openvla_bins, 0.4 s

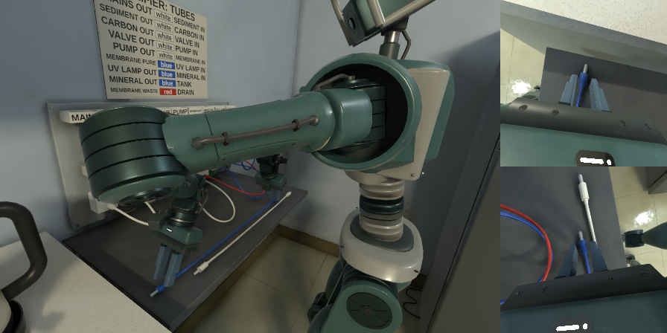R 96 123 947, 19 76 62, 84 20 -51, 24. L -190 245 517, -26 96 -7, -84 -19 51, 24. Base. Camera 427, 4 -95 -30

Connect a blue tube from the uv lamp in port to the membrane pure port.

128 131 129 128 128 128 38 128 131 129 128 128 128 57 128 128 128
